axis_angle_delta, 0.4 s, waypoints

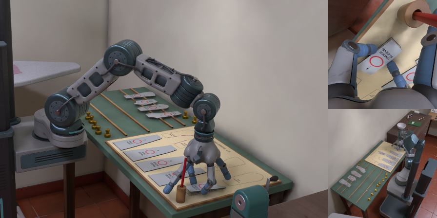R 350 -507 19, 0 0 -100, 1 100 0, 37, tips 0 -28 158, 117 0 144, 0 28 157, -111 0 148. Base. Camera -473 -1566 770, 50 79 -35, 86 -51 7

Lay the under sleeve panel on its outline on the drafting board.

position: 0.0 0.0 0.0; gripper: 4.4; thumb: 0.0 -0.4 0.0; index: 0.2 0.0 -0.2; middle: 0.0 0.3 0.0; ring: -0.4 0.0 -0.3
base: 0.0 0.0 0.0
